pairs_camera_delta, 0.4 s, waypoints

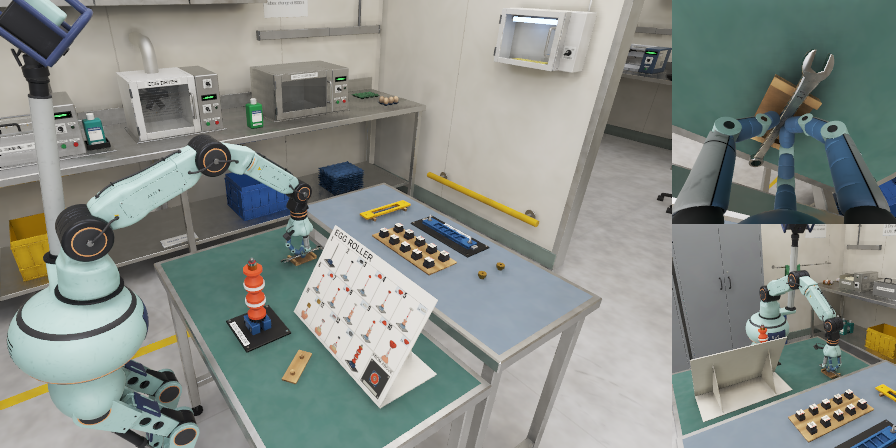R -130 105 1628, 0 88 48, -58 -39 71, 5, tips 0 -14 145, 5 7 142, -5 7 142. Base. Camera 902, 1 -88 -48

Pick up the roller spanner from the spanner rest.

position x=+0 y=-2 z=-1 rotation rx=+0.0 ry=+0.0 rz=+0.0 grip=+8 thumb thumb_x=+0 thumb_y=+23 thumb_z=-14 index index_x=-21 index_y=-16 index_z=-19 middle middle_x=+20 middle_y=-16 middle_z=-18
